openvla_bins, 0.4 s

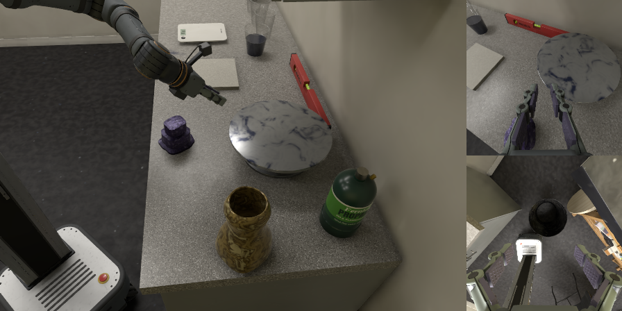R -347 335 365, -3 68 73, -62 56 -55, 106. L -46 -161 893, 56 20 81, 57 62 -55, 24. Camera 735, 3 -68 -73

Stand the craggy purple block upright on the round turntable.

128 128 128 128 128 128 255 118 130 129 128 126 127 96
